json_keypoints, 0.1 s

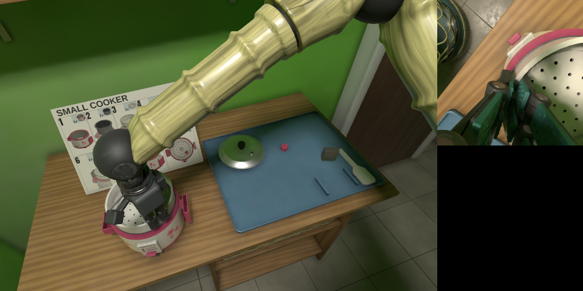R 594 194 1002, 1 -1 -100, 98 18 0, 6. Base. Camera 267 184 1531, 61 -32 -73, -52 -85 -6
{"arm": {"points": [592.7, 195.8, 1122.2, 580.8, 191.8, 1002.1, 606.2, 196.5, 1002.2]}, "base": [0.0, 0.0, 0.000]}

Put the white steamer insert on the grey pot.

{"arm": {"points": [592.8, 195.6, 1121.0, 570.1, 189.6, 1000.9, 617.3, 198.4, 1001.1]}, "base": [0.1, 0.0, 0.000]}
